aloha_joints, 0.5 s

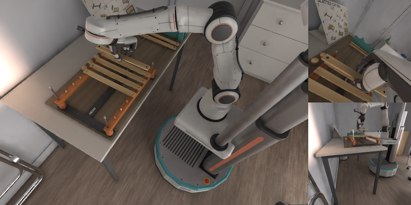R joints -32 19 88 -73 110 83, 579 151 957, 2 -6 -100, 15 -99 7, 22, tips 21 44 177, 34 87 179, 8 88 178, -14 60 80, -31 59 72. Torso joints 382. Base. Camera 60 635 1617, 27 -46 -84, -79 -61 8
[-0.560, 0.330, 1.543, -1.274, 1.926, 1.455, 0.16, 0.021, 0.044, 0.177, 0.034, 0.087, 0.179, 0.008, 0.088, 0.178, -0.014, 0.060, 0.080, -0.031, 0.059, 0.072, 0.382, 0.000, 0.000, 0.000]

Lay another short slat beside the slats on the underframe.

[-0.738, 0.511, 1.278, -1.341, 2.170, 1.402, 0.05, 0.025, 0.079, 0.164, 0.031, 0.069, 0.172, 0.008, 0.072, 0.171, -0.014, 0.060, 0.079, -0.030, 0.059, 0.073, 0.382, 0.000, 0.000, 0.000]
